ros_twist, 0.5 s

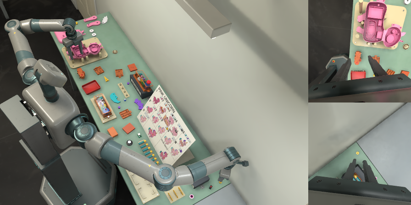R 512 -799 914, 2 -3 -100, -87 -50 0, 28. L 438 431 968, 0 0 -100, 100 0 0, 68. Base. Camera -200 -928 2421, 42 40 -81, 72 -69 4

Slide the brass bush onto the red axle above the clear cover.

right_twist: {linear: {x: 0.011, y: -0.002, z: -0.124}, angular: {x: -0.01, y: -0.02, z: 0.00}}
right_gripper: {position: 0.028}
left_twist: {linear: {x: -0.001, y: 0.000, z: 0.000}, angular: {x: 0.00, y: 0.00, z: 0.00}}
left_gripper: {position: 0.068}
cmd_vel: {linear: {x: 0.000, y: 0.000}, angular: {z: 0.000}}
